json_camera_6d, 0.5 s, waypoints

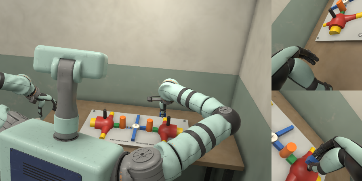R 126 109 1176, -4 89 45, 10 -44 89, 10, tips 13 29 105, 18 51 106, 3 52 105. L -418 102 1185, -4 89 45, -62 34 -71, 61, tips 12 -2 105, 18 -76 106, 4 -76 105. Base. Camera 760, 4 -89 -45
{"right": {"position": [0.126, 0.109, 1.176], "rotation": [-0.994, -0.085, 0.074, 0.104, -0.444, 0.890], "gripper": 0.010, "thumb": [0.013, 0.029, 0.105], "index": [0.018, 0.051, 0.106], "middle": [0.003, 0.052, 0.105]}, "left": {"position": [-0.418, 0.102, 1.185], "rotation": [0.782, 0.310, -0.540, -0.622, 0.335, -0.708], "gripper": 0.061, "thumb": [0.012, -0.002, 0.105], "index": [0.018, -0.076, 0.106], "middle": [0.004, -0.076, 0.105]}, "base": [0.000, 0.000, 0.000]}

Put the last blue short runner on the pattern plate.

{"right": {"position": [0.009, 0.110, 1.215], "rotation": [-0.989, -0.101, 0.110, 0.144, -0.444, 0.884], "gripper": 0.000, "thumb": [0.015, 0.044, 0.100], "index": [0.018, 0.042, 0.102], "middle": [0.004, 0.048, 0.104]}, "left": {"position": [-0.468, 0.120, 1.172], "rotation": [0.672, 0.358, -0.648, -0.739, 0.278, -0.613], "gripper": 0.061, "thumb": [0.012, -0.003, 0.105], "index": [0.018, -0.076, 0.106], "middle": [0.004, -0.076, 0.106]}, "base": [0.000, 0.000, 0.000]}
